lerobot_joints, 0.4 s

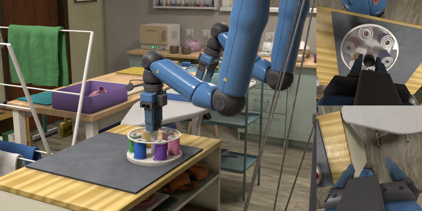R joints 17 2 123 6 -105 -14, 474 -312 191, 35 -1 -94, -1 -100 0, 94. L joints -13 6 106 0 -112 -169, 451 127 117, 0 0 -100, 4 100 0, 39. Torso joints 830. Base. Camera -384 1543 604, 48 -84 -24, -87 -50 -1
{"right_j1.pos": 16.8, "right_j2.pos": 1.7, "right_j3.pos": 122.7, "right_j4.pos": 5.6, "right_j5.pos": -104.8, "right_j6.pos": -13.8, "right_grip.pos": 100, "left_j1.pos": -13.4, "left_j2.pos": 5.6, "left_j3.pos": 106.4, "left_j4.pos": -0.1, "left_j5.pos": -111.8, "left_j6.pos": -168.7, "left_grip.pos": 41, "t1.pos": 829.6, "forward.pos": 0.0, "left.pos": 0.0, "turn_left.pos": 0.0}

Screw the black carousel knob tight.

{"right_j1.pos": 16.8, "right_j2.pos": 1.7, "right_j3.pos": 122.6, "right_j4.pos": 5.6, "right_j5.pos": -104.7, "right_j6.pos": -13.8, "right_grip.pos": 100, "left_j1.pos": -13.4, "left_j2.pos": 5.5, "left_j3.pos": 106.6, "left_j4.pos": -0.1, "left_j5.pos": -112.1, "left_j6.pos": -133.4, "left_grip.pos": 41, "t1.pos": 829.6, "forward.pos": -0.1, "left.pos": -0.1, "turn_left.pos": 0.0}
